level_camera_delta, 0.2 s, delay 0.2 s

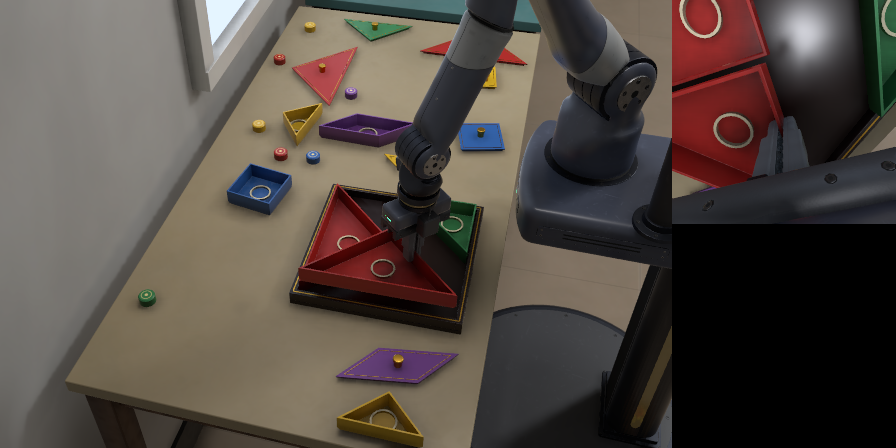R 115 999 988, -3 100 0, 86 3 51, 3. Base. Camera 1075, -1 68 73, 100 2 0

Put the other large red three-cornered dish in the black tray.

R500534500500500501497 B500500500
